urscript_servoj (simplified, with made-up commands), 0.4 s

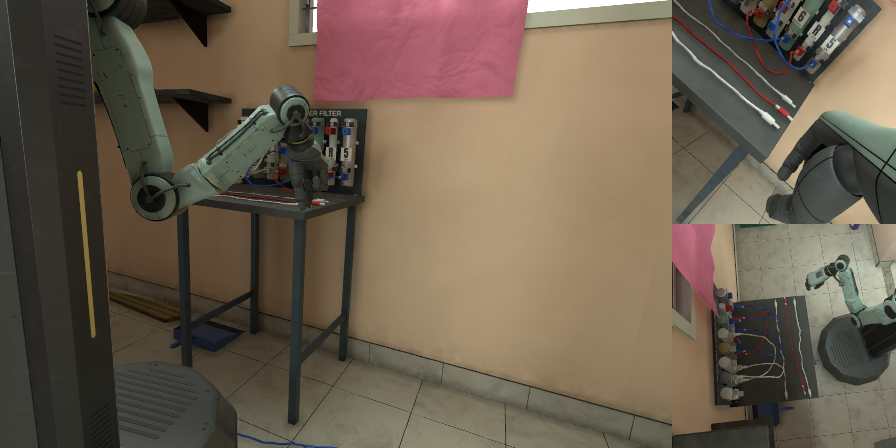R joints 75 8 125 40 -110 -49, 313 -352 755, 6 -4 -100, 100 -7 6, 10, tips 19 36 149, 21 77 150, 8 53 89, -13 48 80. Torso joints 454. Base. Camera -565 -648 887, 95 23 -20, 24 -97 5
servoj([1.3064, 0.1369, 2.1903, 0.7035, -1.9284, -0.8589])
rq_move(234)
set_thumb([0.019, 0.036, 0.149])
set_index([0.021, 0.077, 0.150])
set_middle([0.008, 0.053, 0.089])
set_ring([-0.013, 0.048, 0.080])
set_torso([0.454])
set_base([0.000, 0.000, 0.0000])

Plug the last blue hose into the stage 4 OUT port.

servoj([1.3088, 0.2513, 1.8060, 0.5413, -1.9049, -1.0952])
set_index([0.020, 0.077, 0.150])
